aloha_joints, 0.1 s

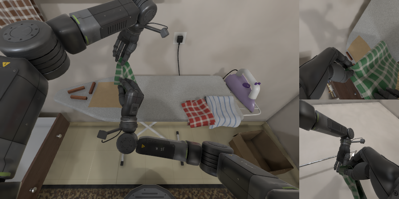R joints 38 3 -81 94 -86 -82 139, 453 107 1152, 89 44 14, 19 -63 75, 0, tips 16 39 125, 21 52 126, 3 48 126, -13 47 122, -27 49 109. L joints 101 6 -93 55 72 -105 37, 561 113 1166, -40 45 -80, -91 -14 38, 0, tips 15 -39 124, 22 -52 126, 4 -54 125, -12 -47 122, -28 -51 109. Torso joints 390. Base. Head 0 49. Camera 71 1 1485, 66 0 -75, 0 -100 0
[1.770, 0.107, -1.625, 0.964, 1.250, -1.837, 0.654, 0.00, 0.015, -0.039, 0.124, 0.022, -0.052, 0.126, 0.004, -0.054, 0.125, -0.012, -0.047, 0.122, -0.028, -0.051, 0.109, 0.666, 0.056, -1.407, 1.636, -1.498, -1.438, 2.423, 0.00, 0.016, 0.039, 0.125, 0.021, 0.052, 0.126, 0.003, 0.048, 0.126, -0.013, 0.047, 0.122, -0.027, 0.049, 0.109, 0.390, 0.000, 0.000, 0.000, 0.000, 0.848]

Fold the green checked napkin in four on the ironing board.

[1.751, 0.085, -1.628, 0.957, 1.241, -1.828, 0.672, 0.00, 0.016, -0.045, 0.122, 0.020, -0.046, 0.124, 0.004, -0.052, 0.124, -0.012, -0.047, 0.122, -0.028, -0.052, 0.109, 0.651, 0.080, -1.414, 1.632, -1.518, -1.449, 2.454, 0.00, 0.017, 0.058, 0.119, 0.020, 0.041, 0.122, 0.004, 0.043, 0.123, -0.013, 0.047, 0.122, -0.027, 0.049, 0.109, 0.390, 0.000, 0.000, 0.000, 0.000, 0.847]
